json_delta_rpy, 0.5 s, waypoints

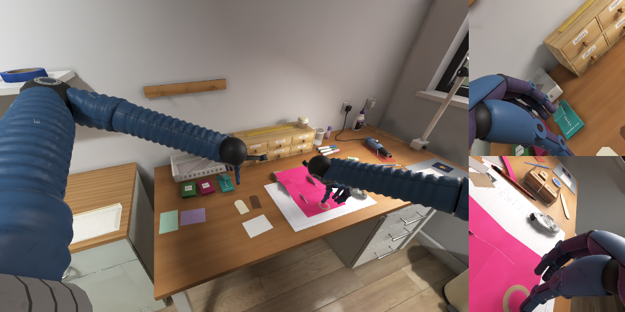R 793 -68 44, 3 -3 -100, 60 -80 4, 38, tips 15 14 144, 23 67 142, 6 67 142, -11 68 138. L 628 306 179, 16 0 -99, -77 -63 -13, 60, tips 15 -4 143, 23 -79 142, 6 -79 142, -10 -79 138. Camera 96 42 680, 74 37 -57, 44 -90 -2

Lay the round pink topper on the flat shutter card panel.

{"right": {"position": {"x": 0.0, "y": 0.2, "z": 13.2}, "rotation": {"roll": 0.0, "pitch": 0.1, "yaw": 0.0}, "grip": 0.31, "thumb": {"thumb_x": 0.0, "thumb_y": 1.1, "thumb_z": 0.0}, "index": {"index_x": 0.0, "index_y": 0.6, "index_z": 0.0}, "middle": {"middle_x": 0.0, "middle_y": -0.1, "middle_z": 0.0}, "ring": {"ring_x": 0.0, "ring_y": -0.4, "ring_z": 0.0}}, "left": {"position": {"x": -0.2, "y": -0.1, "z": 0.0}, "thumb": {"thumb_x": 0.1, "thumb_y": 0.1, "thumb_z": 0.0}, "index": {"index_x": 0.0, "index_y": -0.1, "index_z": 0.0}, "middle": {"middle_x": 0.0, "middle_y": 0.1, "middle_z": -0.1}, "ring": {"ring_x": 0.0, "ring_y": -0.2, "ring_z": 0.0}}}
